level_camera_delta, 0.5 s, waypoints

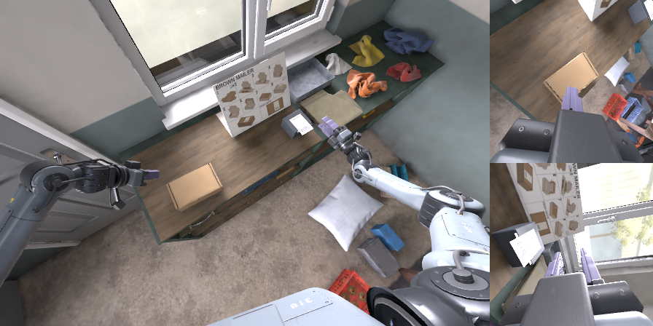R 361 717 475, -54 7 84, -4 -100 6, 36. L -331 647 206, 35 88 32, 92 -24 -32, 0. Base. Head -17 69. Camera 943, 0 93 36, 100 0 0

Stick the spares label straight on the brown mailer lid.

R500628499500500500500 L500628500500500500501 B500500500
